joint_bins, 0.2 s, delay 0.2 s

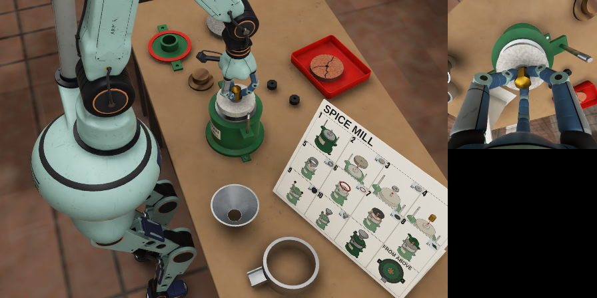R joints 1 1 136 1 35 -33, 296 -2 183, 0 1 -100, 85 53 0, 20, tips 0 -17 145, 18 6 146, -13 12 145. Torso joints 269. Base. Camera -63 -894 1275, 20 54 -82, 94 -34 0

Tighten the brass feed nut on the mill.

128 130 127 129 130 118 9 129 128 128 128 128 128 127 127 128 128 128 128 128
